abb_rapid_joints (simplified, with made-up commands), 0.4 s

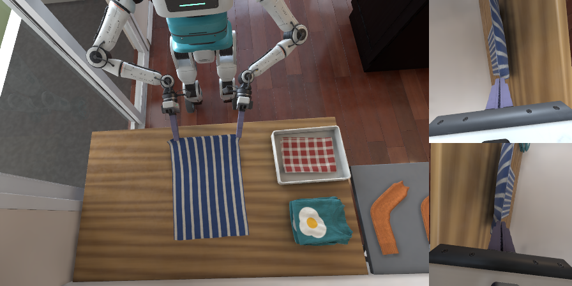R joints 61 39 -102 109 -16 -67 15, 586 -131 890, 92 8 -37, 37 0 93, 2. L joints 28 43 -60 109 -18 -47 -13, 590 157 892, 91 -18 -36, -37 0 -93, 2. Torso joints 397. Base. Camera 942 101 1899, -30 -5 -95, 4 100 -7
T_ROB_R: MoveAbsJ [61.4,39.1,-101.8,108.5,-16.0,-67.2,14.6], v10, fine, tool0;
T_ROB_R: g_MoveTo 1.9;
T_ROB_L: MoveAbsJ [28.3,43.2,-59.8,109.2,-17.8,-46.5,-12.7], v10, fine, tool0;
T_ROB_L: g_MoveTo 1.9;
Set_torso [396.9];
Set_base [0.0,0.0,0.0];

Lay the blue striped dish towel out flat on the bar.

T_ROB_R: MoveAbsJ [56.2,38.7,-104.2,108.1,-21.8,-68.9,18.3], v150, fine, tool0;
T_ROB_R: g_MoveTo 3.9;
T_ROB_L: MoveAbsJ [21.7,43.4,-60.4,108.9,-25.9,-45.2,-7.5], v150, fine, tool0;
T_ROB_L: g_MoveTo 0.0;
